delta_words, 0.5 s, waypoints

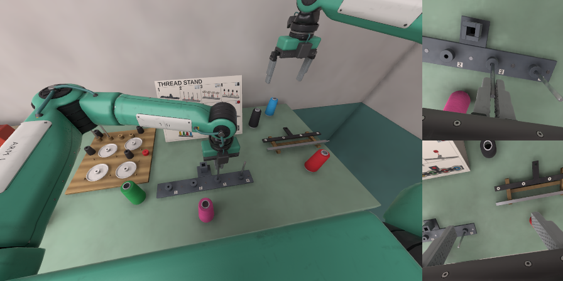R 260 222 500, 0 100 0, 99 0 16, 110. L 27 435 274, 0 100 1, 98 0 17, 7. Base. Camera 1324, 0 74 67, 100 0 0

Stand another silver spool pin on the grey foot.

R right 0 tipaway 0 L down 20 close 7 B500500500
